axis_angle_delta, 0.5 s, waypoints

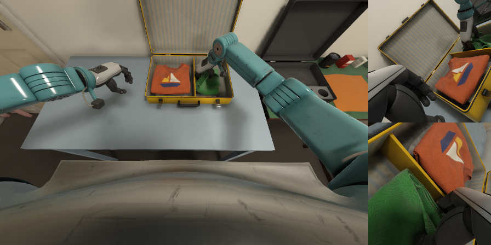R 627 -121 48, 25 -38 -89, 24 91 -32, 19, tips 16 32 124, 21 67 125, 4 66 125. L 451 228 178, 24 -10 -97, -89 38 -26, 28, tips 15 -25 124, 21 -68 125, 4 -69 125. Base. Head 1 66. Camera 130 1 554, 41 0 -91, 1 -100 0

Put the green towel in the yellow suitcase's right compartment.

right position: -0.7 2.5 3.6; rotation: 1.00 0.00 0.02 8.6; gripper: 2.0; thumb: 0.0 0.0 0.0; index: 0.0 0.0 0.0; middle: 0.0 -0.1 0.1
left position: 0.0 0.0 0.0; gripper: 2.8; thumb: 0.0 0.0 0.0; index: 0.0 0.0 0.0
base: 0.0 0.0 0.0
